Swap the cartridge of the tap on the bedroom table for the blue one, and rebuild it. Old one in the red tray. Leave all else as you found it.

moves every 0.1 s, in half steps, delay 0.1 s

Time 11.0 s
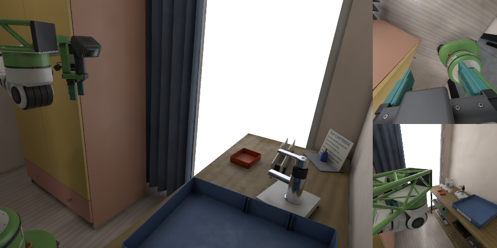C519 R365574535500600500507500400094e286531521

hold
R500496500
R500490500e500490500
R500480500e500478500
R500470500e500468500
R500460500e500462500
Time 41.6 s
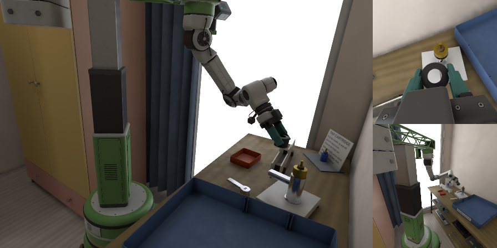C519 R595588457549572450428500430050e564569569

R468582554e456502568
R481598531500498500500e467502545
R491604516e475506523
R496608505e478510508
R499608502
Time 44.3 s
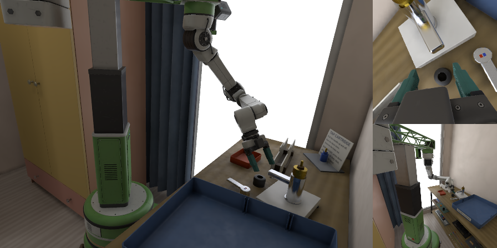C519 R590618463537585462408528472072e581555566

R521432463544572495500
R521434466542574496500
R520434464540574499500
R521432466537576503500
R522434464535578506500
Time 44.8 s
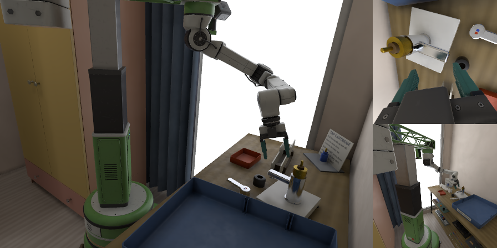C519 R596600453520596479416528546072e600527544

R529440454530578507500
R534452445528576510500
R539480438522570511500
R540508437518560510500
R530524452512542507500
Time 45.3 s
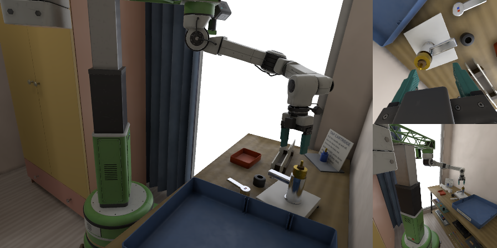C519 R605589440503600496463505593072e600517521

R520522470507524504500e482504450
R512516489503510500500e491502479
R504506495500504500500e497500497
R500502500e500500503
hold
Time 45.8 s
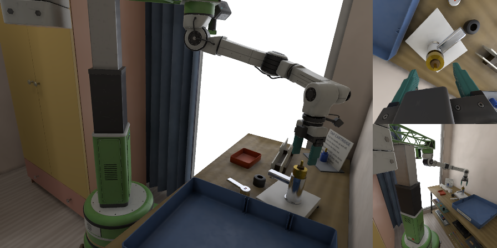C519 R608593434499600500479500598072e597517514

hold
R500504500498512499500
R500512500500528500500
R499522502500548500500
R499528502500562500500
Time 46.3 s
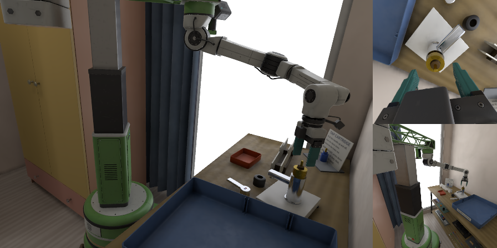C519 R608595434500600500499500600072e597519513

R500534503500570500500e495512493
R500538500500574500500e494512492
R498540499500572500500e491516495
R500538500500566500461e491518492
R500530500498552499500e495510493
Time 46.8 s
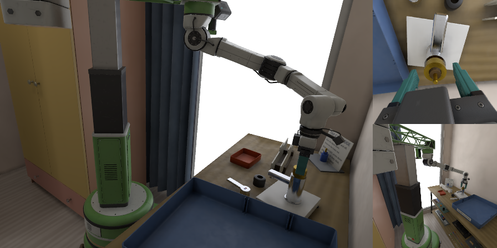C519 R609605434500600500558500581072e595523512

R500522500498534499460e497510495
R500510500500518500500
R499502502500506500460
R500498500500500500460
R500498500500500500460
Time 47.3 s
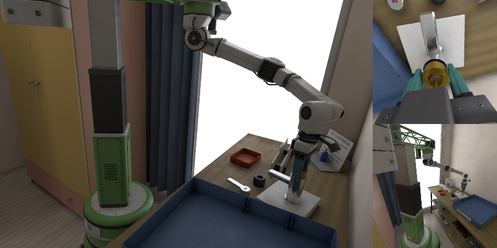C519 R608608434500600500571500571046e594524511

R500500500500500500490
R500500500500500500490
R500500500500500500490
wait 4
R500508500500476500500
R500514500500452500500
R500516500500442500500
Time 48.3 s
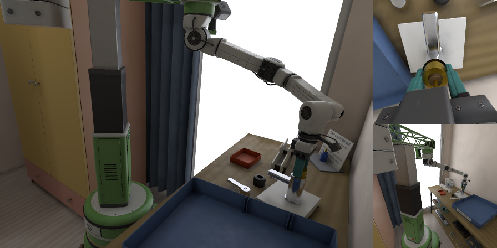C519 R608608434500600500559500581045e594525511

R500516500500446500500
R500516500500466500500
R500516500500486500500
hold
hold
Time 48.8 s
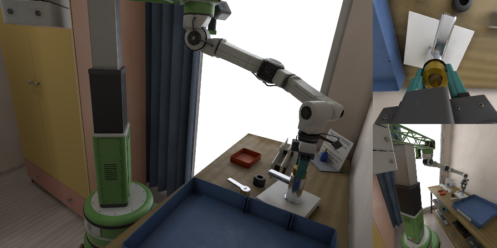C519 R608608434500600500536500593045e594525511

R500508500500456500500e498500499
R500500500500410500500e500498500
R500500500500390500500
R500500500500390500500
R500500500500390500500e499504502
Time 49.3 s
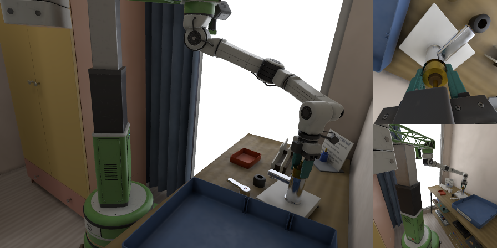C519 R608608434500600500467500594045e594526512

R500500500500390500500
R498500499500390500500
R498500499500390500500e499504502
R498500499500390500500
R500500500500390500500
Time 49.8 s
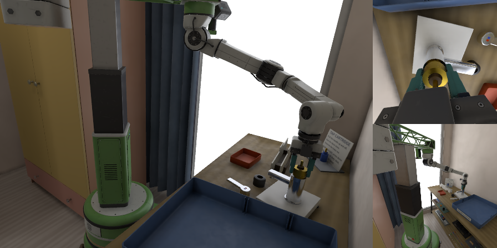C519 R608608434500600500403500523045e593527512

R500500500500390500500e499504502
R500498500500390500500
R498498499500390500500
R498498499500390500500
R498498499500390500500e497504503
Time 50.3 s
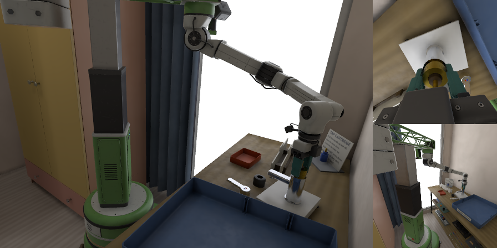C519 R608608434500600500428500430045e593530513

R498498499500392500500
R498498499500392500500
R500498500500390500500e499506502
R500498500500390500500
R500498500500390500500
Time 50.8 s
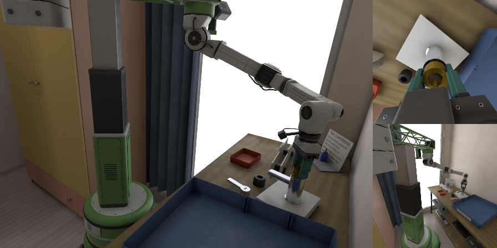C519 R608608434500600500520500402045e592531513

R498498499500390500500e496508499
R498498499500390500500
R498498499500390500500
R500498500500390500500e497508500
R500498500500390500500
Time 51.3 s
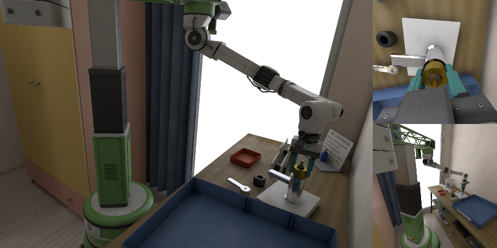C519 R608608434500600500593500464045e591534513

R500498500500396500500
R500498500500426500500
R498498496500460500500
R497498495498478499500e476542498
R498498496498480499500e457570498
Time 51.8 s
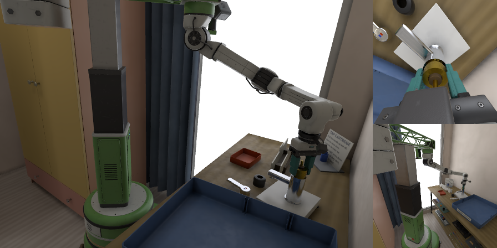C519 R608608434500600500598500521045e588539514

R500498497500480500500e451570493
R500498497498480499500e455558488
R500498497498480499500e455548485
R500498497498480499500e455542483
R500498497498480499500e456536481
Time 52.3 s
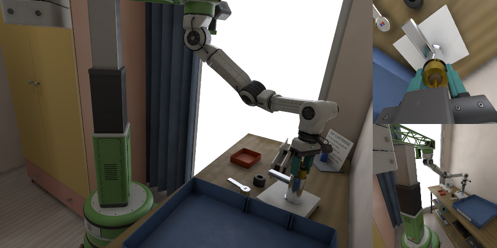C519 R608608434500600500592500539045e576554511

R500498497498480499500e457532480
R500496497498478499500e454532474
R500496497498472499500e443532465
R500496497498468499500e435528459
R500496497498466499500e432522453
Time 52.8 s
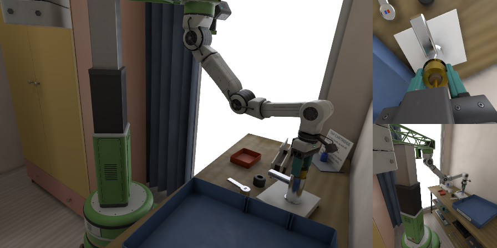C519 R608608434500600500580500560045e563562503

R500496497498466499500e433514449
R501496498498466499500e433506446
R501498498500468500500e437498447
R500498500500480500500
hold
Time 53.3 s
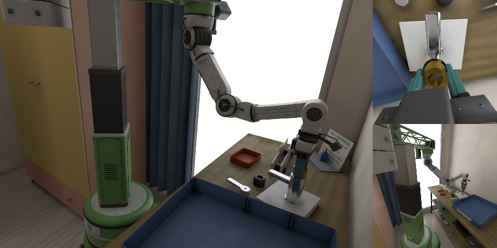C519 R608608434500600500561500580045e548563492

hold
R500500500500500500515
Re491498492
hold
hold
hold
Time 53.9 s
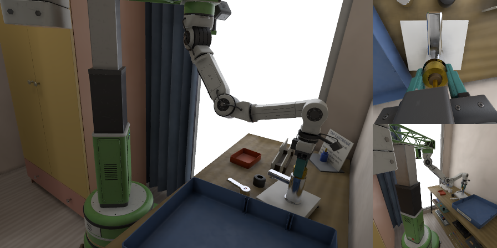C519 R609608434500600500560500580053e547563491

hold
hold
hold
R498500499500508500500e495498496
R500500500500546500500e494498495
R500498500500586500500
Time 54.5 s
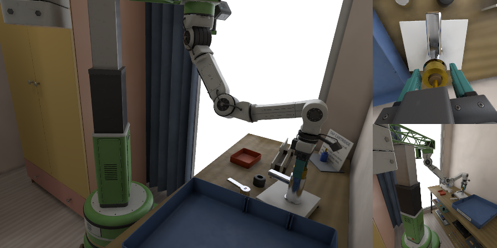C519 R608608434500600500570500571060e546563490

R500498500500604500500
R499500502500608500500
R500500500500610500500
R500500500500610500500
R500500500500610500500
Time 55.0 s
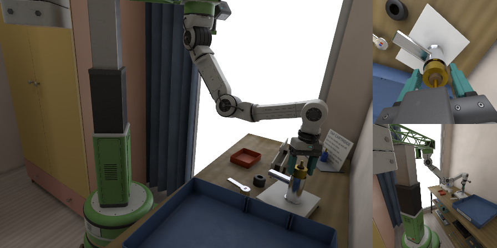C519 R609608434500600500598500481060e550564494

R499500502500610500500
R500500500500610500500
R500500500500610500500
R500498500500610500500
R500498500502610501500
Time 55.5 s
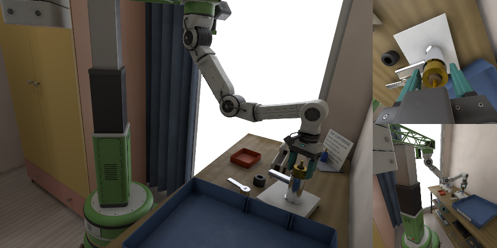C519 R608608434501600500537500407060e555564498

R500500500502610501500
R500500500500610500500
R500500500500608500500
R500498500500608500500
R500498500500610500500
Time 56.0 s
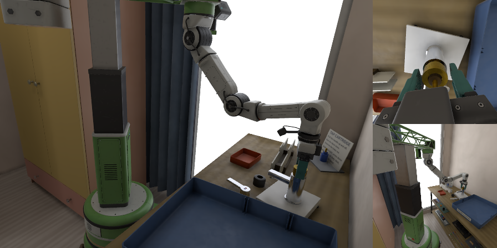C519 R609608434500600500442500419060e560563502

R499500502500610500500
R500500500502610501500
R500498500502610501500
R500498500500610500500
R499500502500610500500
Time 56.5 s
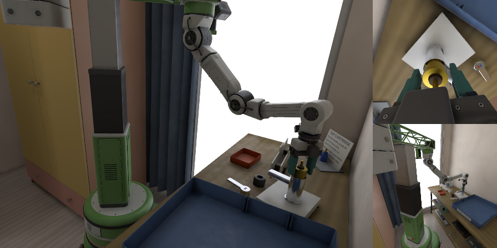C519 R608608434500600500400500506060e565561505

R500500500500610500500
R500498500500610500500
R500498500500610500500
R500500500500610500500
R500500500500608500500
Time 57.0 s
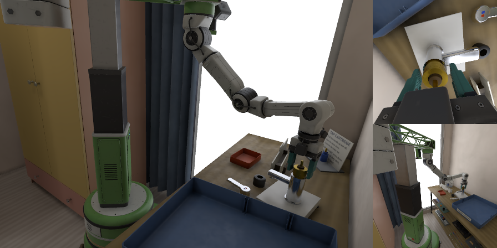C519 R608608434500600500452500588060e570559508

R500498500500608500500
R500498500502610501500
R500500500502610501500
R500498500500610500500
R499500502499602502500
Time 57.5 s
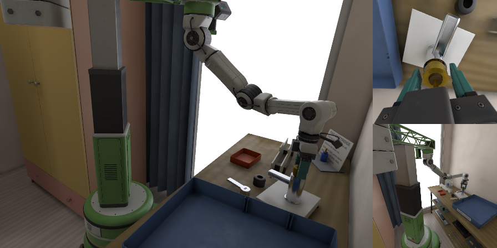C519 R608608434500600500547499588060e575555510

R500498500499566502500
hold
R500500500500504500500
R500500500500500500460
R498500499500500500460
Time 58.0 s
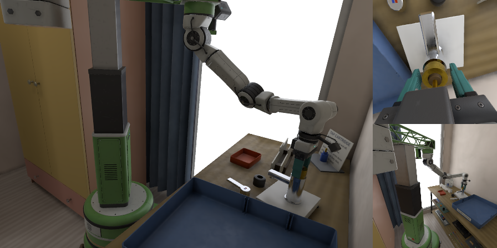C519 R609608434500600500571500570060e576554511

R498498499500498500460
hold
hold
R500500500500500500460
R500500500500500500460
R500500500500500500490
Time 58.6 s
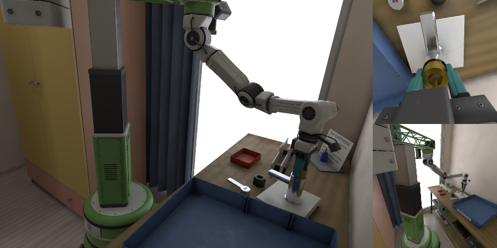C519 R609608434500600500570500571045e576554511

R500500500500500500490
R500500500500500500490
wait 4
R500500500500456500500
R500500500500412500500
R500500500500392500500
R500500500500390500500
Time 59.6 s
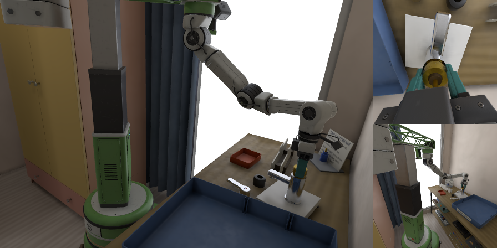C519 R609608434500600500527500596045e574555510

R500500500500390500500
R500500500500390500500
R500500500500390500500
R500500500500390500500
R500500500500390500500
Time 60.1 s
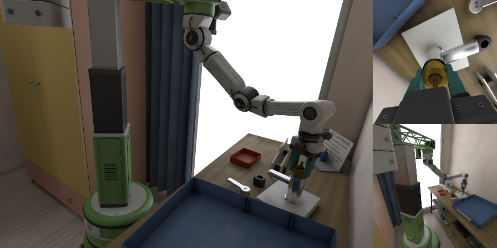C519 R609608434500600500433500575045e570559508

R500500500500390500500
R500500500500390500500
R500500500500390500500
R498500499500390500500
R498500499500390500500
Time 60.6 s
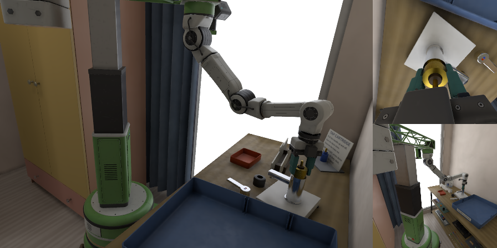C519 R608608434500600500401500484045e565561505

R498500499500390500500
R500500500500390500500
R500500500500390500500
R500500500500390500500
R498500499500390500500
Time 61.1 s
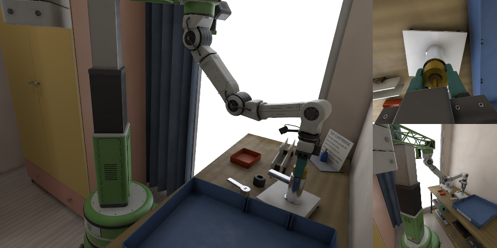C519 R608608434500600500461500408045e561563502

R498500499500390500500
R498500499500390500500
R500500500500390500500
R500500500500392500500
R500500500500390500500e477502481
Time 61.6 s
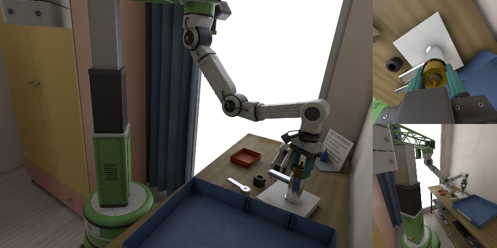C519 R608608434500600500556500417045e556564499

R500500500500390500500
R500500500500390500500
R500500500500390500500
R500500500500390500500
R500500500500390500500
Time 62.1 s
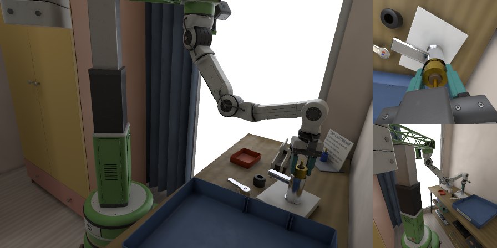C519 R609608434500600500600500503045e551564494

R500500500500390500500
R500500500500390500500
R500498500500398500500e472494474
R500500500500434500500
hold
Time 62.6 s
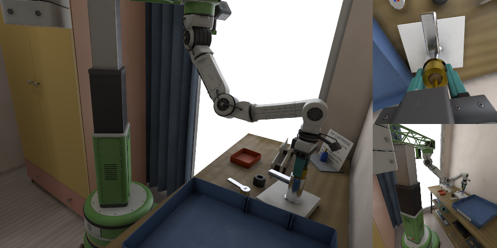C519 R609608434500600500562500579045e545563489

hold
hold
R500500500500500500515
Re492498494
hold
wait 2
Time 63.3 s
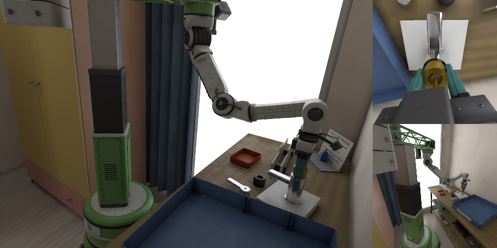C519 R609608434500600500560500580053e544562488

hold
hold
hold
R500500500500524500500e494498495
R500500500500566500500
R498498499500598500500
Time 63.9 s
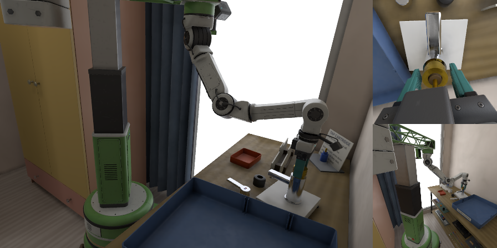C519 R609608434500600500570500571060e544562488

R499500502500608500500
R499500502500610500500e513504516
R500500500500610500500
R500498500500610500500
R502500501500610500500
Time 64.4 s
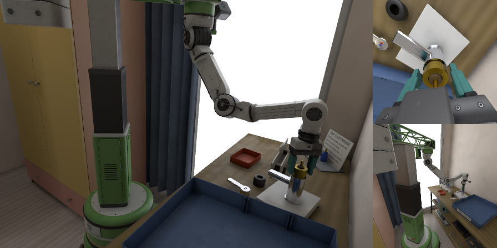C519 R609608434500600500598500481060e548563492

R500500500500610500500
R500500500500610500500
R500500500502610501500
R500500500502610501500
R500498500500610500500
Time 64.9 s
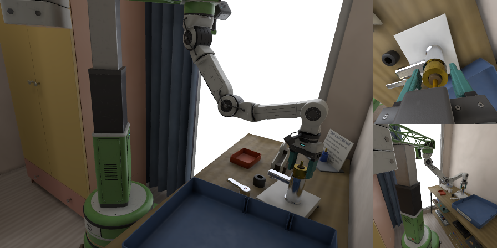C519 R609608434500600500537500407060e554563497

R499498502500610500500
R499500502500610500500
R500500500500610500500
R500500500500608500500
R500498500502608501500
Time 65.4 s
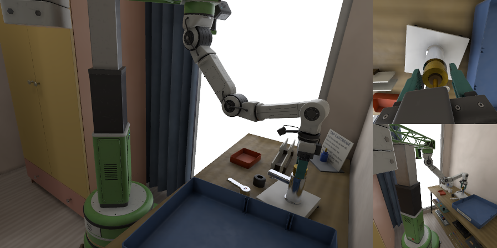C519 R609608434501600500441500419060e558563501

R500500500502610501500
R500500500500610500500
R500500500500610500500
R500498500500610500500
R500498500500610500500
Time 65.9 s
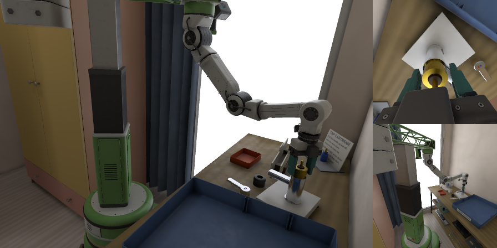C519 R608608434500600500400500506060e564562504

R500498500500610500500
R500500500500610500500
R500500500500610500500
R500498500500610500500
R500498500502608501500
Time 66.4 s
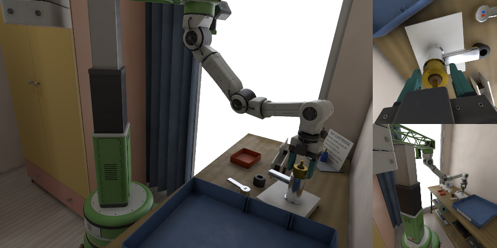C519 R609608434501600500452500588060e569559507

R498500499502608501500e513492506
R498500499500610500500
R500500500500610500500
R500498500499610502500
R500498500499586502500e524482512
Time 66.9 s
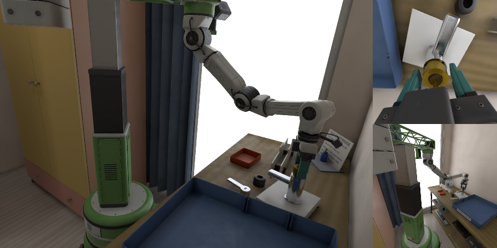C519 R608608434500600500547500588060e573557509

R500498500500544500500
hold
hold
R500500500500498500460
R500500500500498500460
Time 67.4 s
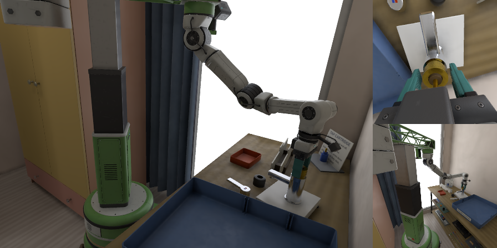C519 R609608434500600500571500570060e575555510

R499500502500500500460
hold
R500498500500500500460
R500498500500500500490
R500498500500500500490
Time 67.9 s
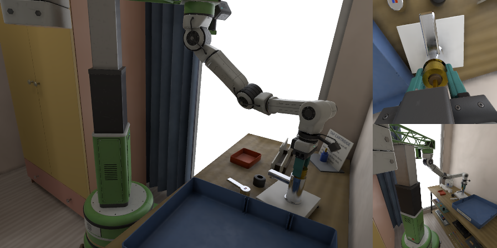C519 R608608434500600500571500571044e575555510

R500498500500500500490
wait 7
R501496498
hold
hold
R500498500500456500500e506494502
R500498500500410500500
R500498500500390500500
R500498500500390500500
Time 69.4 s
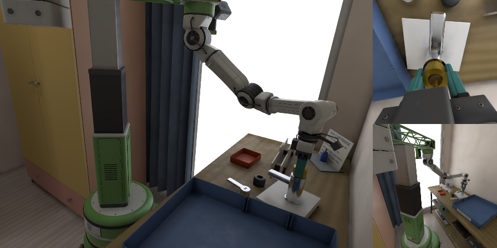C519 R608608434500600500537500593044e574555510

R500496500500390500500
R500496500500390500500
R500496500500390500500
R500496500498390499500
R500496500498390499500
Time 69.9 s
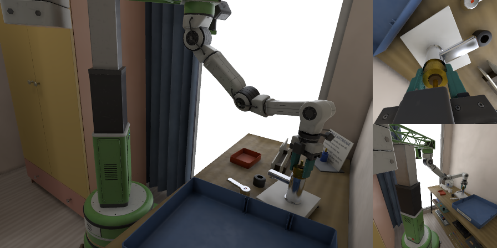C519 R608608434500600500441500581044e570558508

R500496500500390500500
R500496500500390500500
R500496500498390499500
R500496500498390499500
R500496500500390500500
